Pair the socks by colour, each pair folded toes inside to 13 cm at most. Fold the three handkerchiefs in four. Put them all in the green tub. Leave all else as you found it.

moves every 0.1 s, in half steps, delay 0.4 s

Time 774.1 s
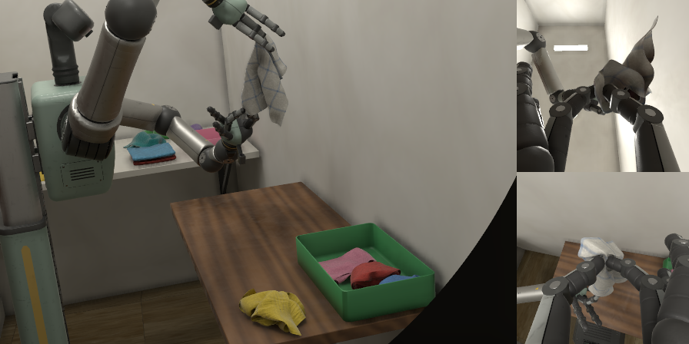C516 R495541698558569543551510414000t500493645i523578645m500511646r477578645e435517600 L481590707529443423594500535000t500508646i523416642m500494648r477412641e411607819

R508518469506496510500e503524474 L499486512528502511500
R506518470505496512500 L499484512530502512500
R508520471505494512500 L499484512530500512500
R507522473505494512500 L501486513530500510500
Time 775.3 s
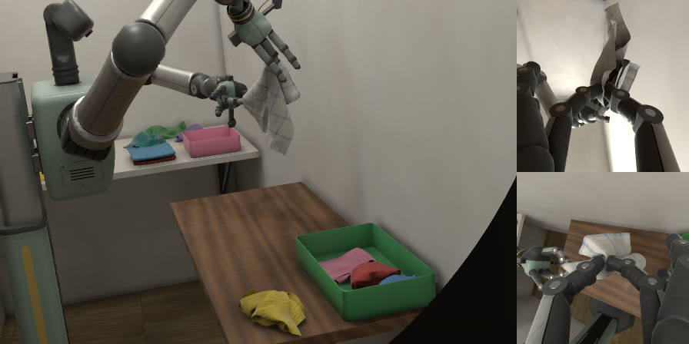C516 R500556681532578553552532421000t500493645i523578645m500511646r477578645e439533587 L482583715535509407594499535000t500508646i523422645m500494648r477413641e397565832

R505554489499496518500e515512504 L501490511534498513500
R503554495499498518500e515510504 L502490509534498511500
R501552498499498518500 L502490509534498511500
R499550502500500516500 L504490507534498511500
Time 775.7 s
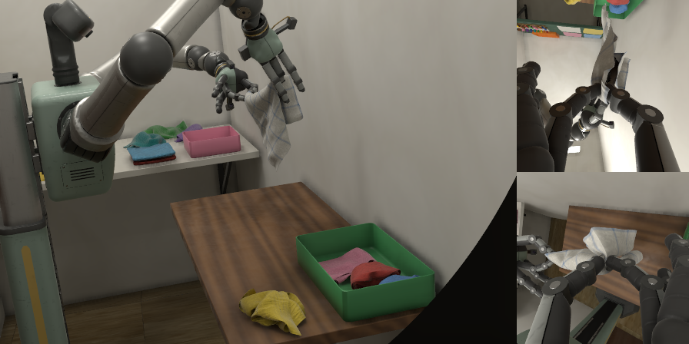C516 R503569676517582555548541423000t500493645i523578645m500511646r477578645e443538585 L483581718534539414593498536000t500508646i523422645m500494649r477413641e396551828

R498548506500502515500 L504492507532498510500
R497548510498502514500 L503494505531498508500e510440445
R496546515499502512500 L500494506529498508500
R495546519499502512500 L500494506529498508500
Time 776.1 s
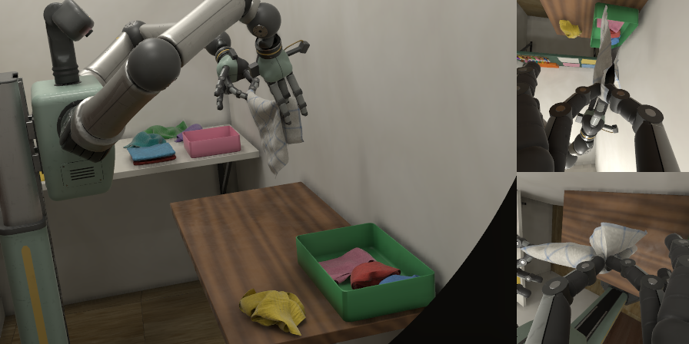C516 R503579676506584555544547423000t500493645i523578645m500511646r477578645e446540586 L484580720531559426593497536000t500508646i523422645m500494649r477413641e398538819

R494544521499502512500 L500494506529498509500
R494542521499502512500 L501494504527498509500
R493540521499504510500 L503496503525498507500
R492540523499502510500 L501496502523500506500
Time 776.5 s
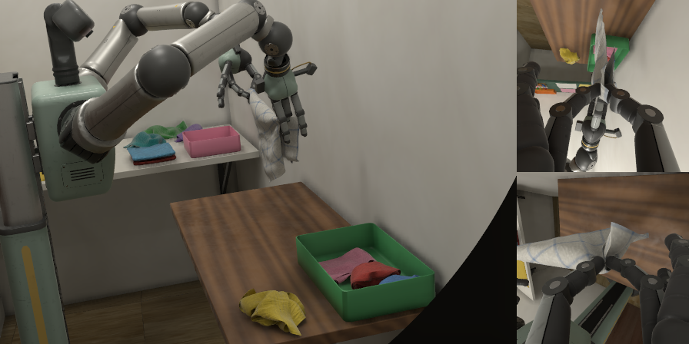C516 R503590678498584554537551423000t500493645i523578645m500511646r477578645e450544588 L486580722528576441593494536000t500508646i523422645m500494649r477413641e400526808

R492536523499502510500 L499496504521500506500
R492534525500502508500e516504517 L501496504521498506500
R492530525500502508500 L501498504519498505500
R493528521500502506500 L499498502517500505500
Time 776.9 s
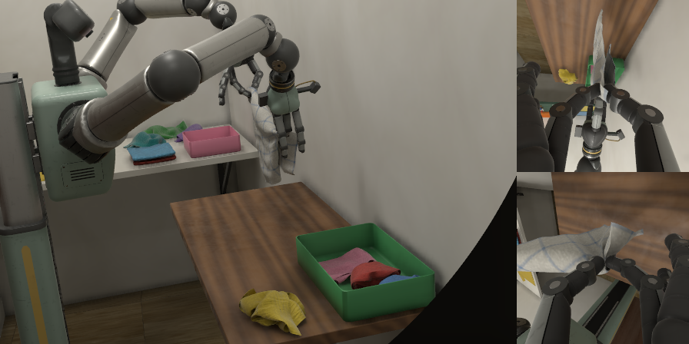C516 R502599682492584554531553421000t500493645i523578645m500511646r477578645e454547590 L487579723523588458593493536000t500508646i523422645m500494649r477413641e402517795

R494520515499500504500t500506497i500503499m500489496r500502499 L499500502512500503500
R496508507499500502500t500501499i500512494m500494498r500512493 L499498502506500502500
Rt500495500i500518490m500500499r500514492
Rt500493500i500514492m500503500r500521486
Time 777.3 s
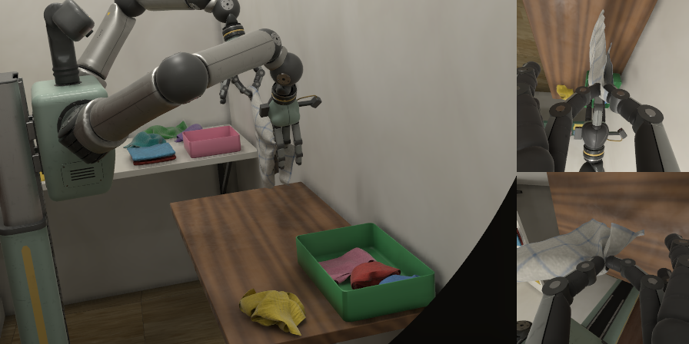C516 R501607687486583554526555421000t500493645i523578645m500511646r477578645e457548593 L487579724520594471593491535000t500508646i523422645m500494649r477413641e403512784

Rt500492500i500512491 L496500501
Rt500495500r500510492
Rt500498500i500506495
Ri500504496
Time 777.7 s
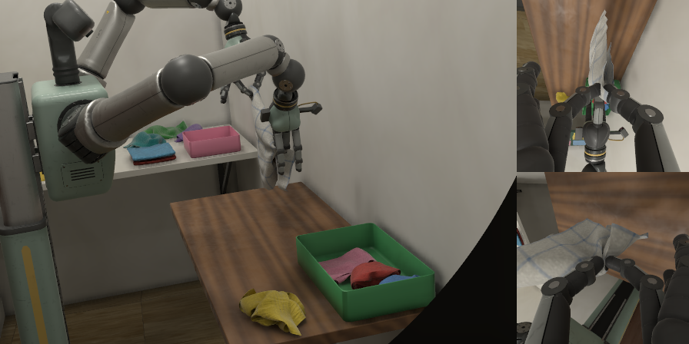C516 R501609689485583554525556421001t500491645i523592638m500510646r477589639e458549594 L487579724518595475593491535000t500508646i523422645m500494649r477413641e403511781

Rt500496500m500504500
Rt500495500i500501499m500505500
hold
Ri500503498
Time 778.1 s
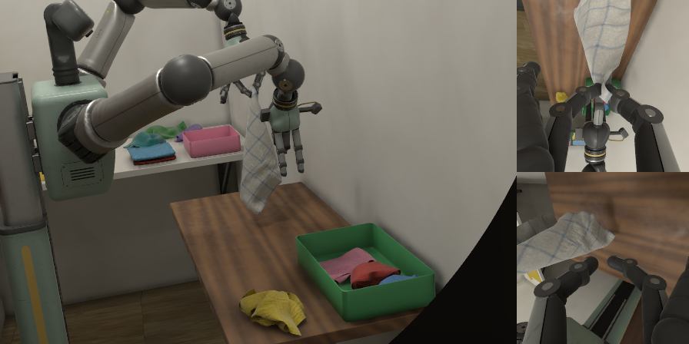C516 R501609689485583554526556421010t500485645i523601630m500513646r477602629e458549594 L487579724518595475593491535000t500508646i523422645m500494649r477413641e403511781

Rt500497500i500503497m500503500
Rt500495500i500502498m500505500
Rt500495500i500501499
hold
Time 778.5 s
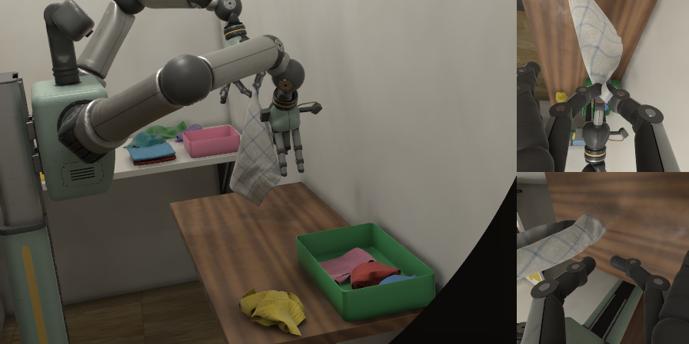C516 R501609689485583554526556421019t500481645i523601631m500518646r477602629e458549594 L487579724518595475593491535000t500508646i523422645m500494649r477413641e403511781

hold
hold
R499498498499502502500
R500496492500506506500
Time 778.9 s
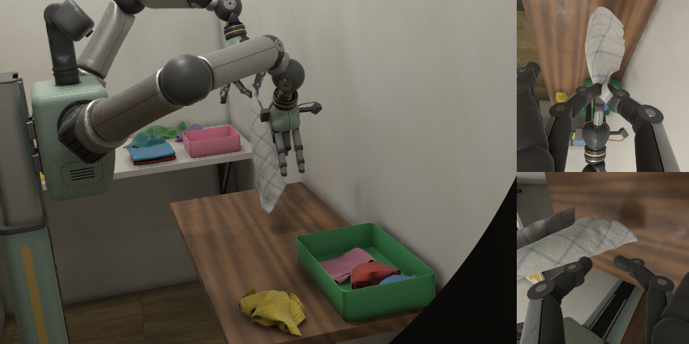C516 R501609689485583554526556421027t500477645i523602629m500522646r477602629e458549594 L487579724518595475593491535000t500508646i523422645m500494649r477413641e403511781

R502496484502508509500m500501500
R503494480502510509500
R504496478501512511500t500499500m500501500
R504496478501512511500
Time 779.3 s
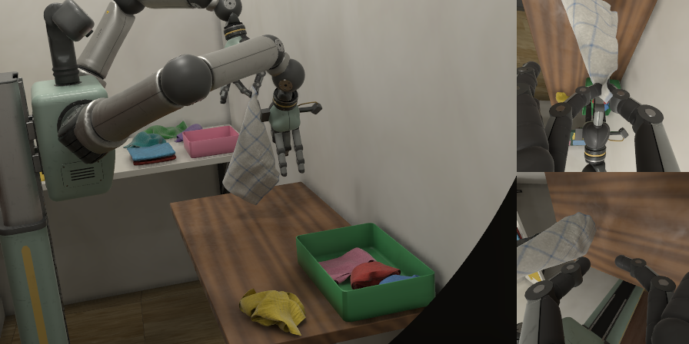C516 R501609688485583554523556420029t500475645i523602629m500522646r477602629e458549593 L487579724518595475593491535000t500508646i523422645m500494649r477413641e403511781

R506496479501514513500t500499500m500501500
R506496479501516513500
R503498480500516515500t500499500m500501500
R502498484502516515500
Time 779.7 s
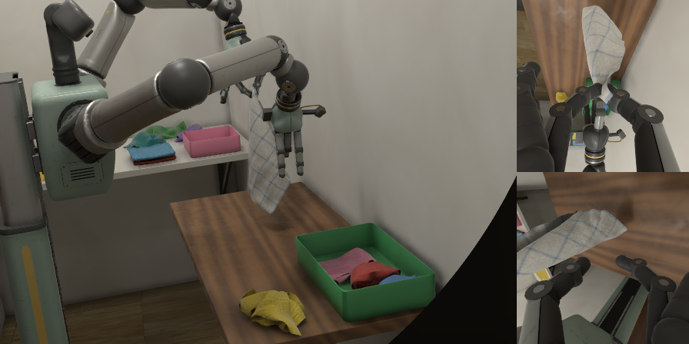C516 R502608684483581556513559420031t500475645i523602629m500523646r477602629e456551590 L487579724518595475593491535000t500508646i523422645m500494649r477413641e403511781

R503498490502516517500
R499498496501518519500
R498500499500520523500
R498504499500522525500
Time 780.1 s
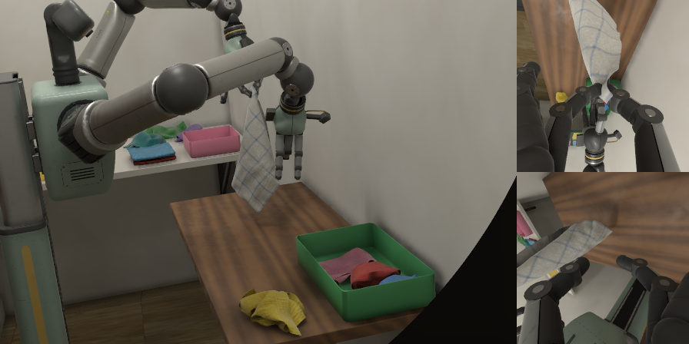C516 R504608679481579559498560420032t500474645i523602629m500524646r477602629e455553588 L487579724518595475593491535000t500508646i523422645m500494649r477413641e403511781

R498508501499522527500
R496512501499524529500
R496514499499524529500
R496518499499524529500
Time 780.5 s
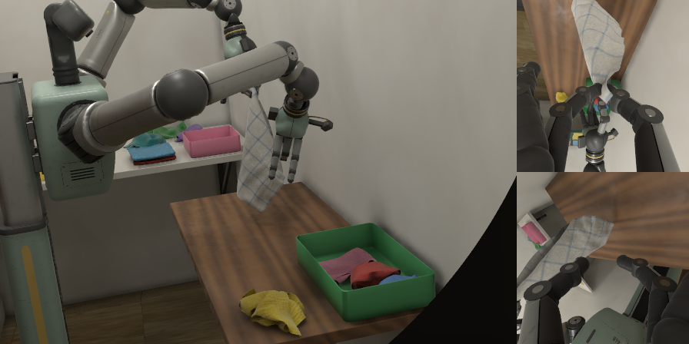C516 R504608678478575563477559422033t500474645i523602629m500524646r477602629e456556587 L487579724518595475593491535000t500508646i523422645m500494649r477413641e403511781

R498520501501524529500
R495522503501522527500
R495524503499522527500
R496526501499522527500
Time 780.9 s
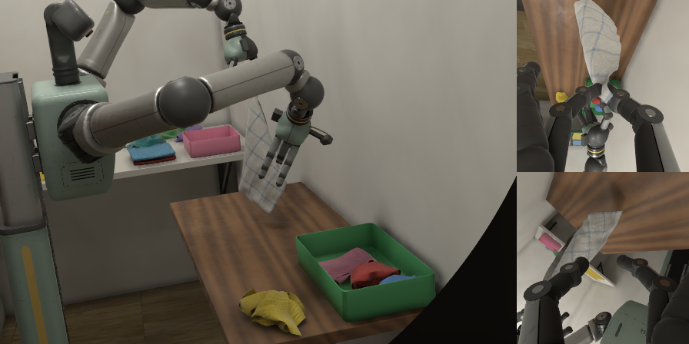C516 R504611678474570566452550428033t500474645i523602629m500524646r477602629e457560586 L487579724518595475593491535000t500508646i523422645m500494649r477413641e403511781

R496528501500522525500
R496530501500522525500
R495532503500522525500
R495530503500520523500
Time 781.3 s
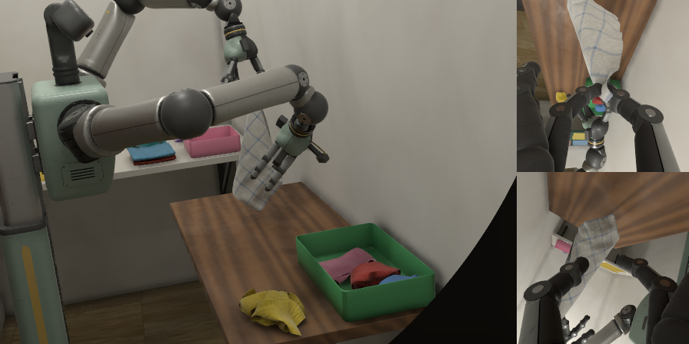C516 R504617678472564572429536440033t500474645i523602629m500524646r477602629e457566585 L487579724518595475593491535000t500508646i523422645m500494649r477413641e403511781

R493530502498518522500
R493530502499518520500
R495530503499516520500e499512496
R495528503499516518500
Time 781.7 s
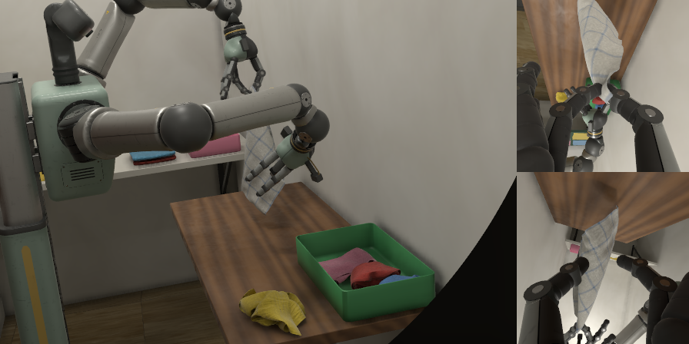C516 R503623678472559576416523451033t500474645i523602629m500524646r477602629e456572582 L487579724518595475593491535000t500508646i523422645m500494649r477413641e403511781

R495524503500514515500
R495522503500512515500
R495516503499508510500
hold
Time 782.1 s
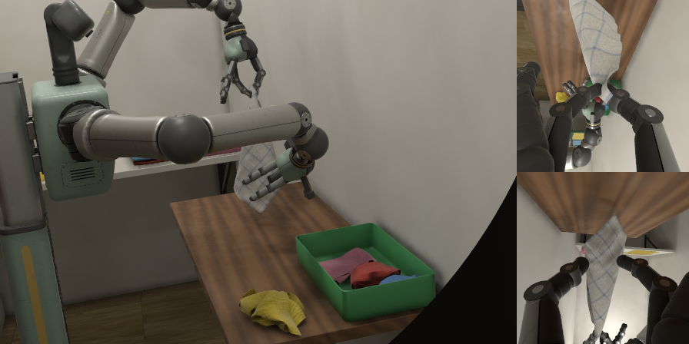C516 R503630679473555579407507464033t500474645i523602629m500524646r477602629e454575581 L487579724518595475593491535000t500508646i523422645m500494649r477413641e403511781

R498498501500502500500
hold
hold
hold
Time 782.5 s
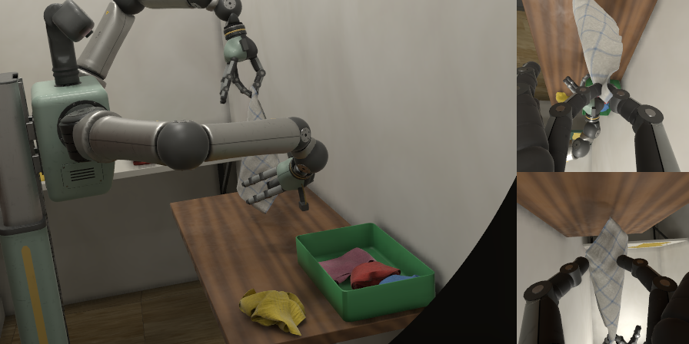C516 R502634679474553581405500469033t500474645i523602629m500524646r477602629e454578580 L487579724518595475593491535000t500508646i523422645m500494649r477413641e403511781

hold
R497498503 L497498503
hold
hold
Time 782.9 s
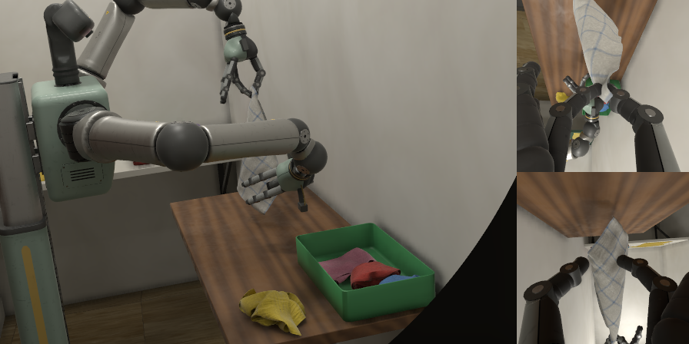C516 R502634679474553581405500470033t500474645i523602629m500524646r477602629e454578580 L487579724518595475593491535000t500508646i523422645m500494649r477413641e403511781

hold
hold
hold
hold
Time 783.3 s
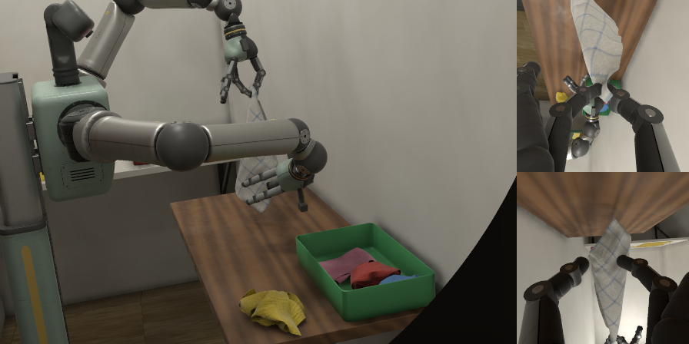C516 R502634679474553581405500470033t500474645i523602629m500524646r477602629e454578580 L487579724518595475593491535000t500508646i523422645m500494649r477413641e403511781

hold
hold
hold
hold
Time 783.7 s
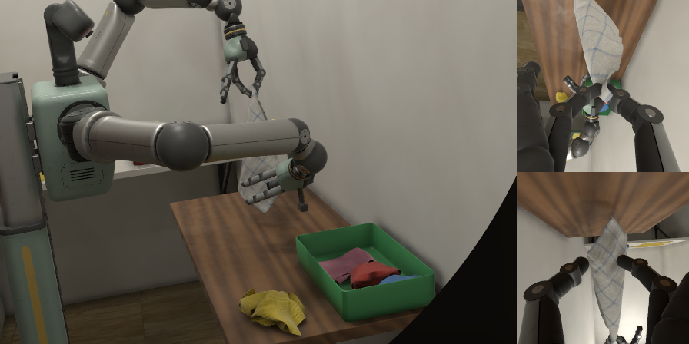C516 R502634679474553581405500470033t500474645i523602629m500524646r477602629e454578580 L487579724518595475593491535000t500508646i523422645m500494649r477413641e403511781

hold
hold
hold
hold
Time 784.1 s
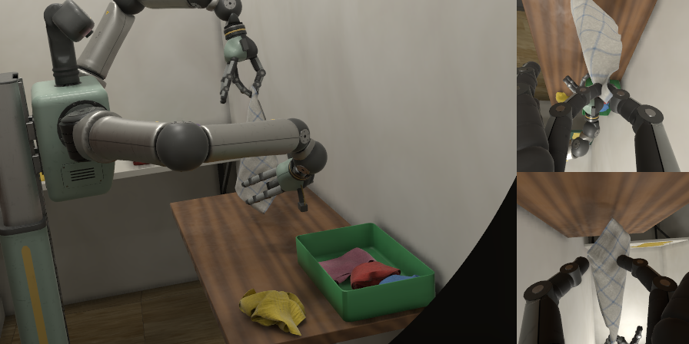C516 R502634679474553581405500470033t500474645i523602629m500524646r477602629e454578580 L487579724518595475593491535000t500508646i523422645m500494649r477413641e403511781

hold
hold
hold
hold
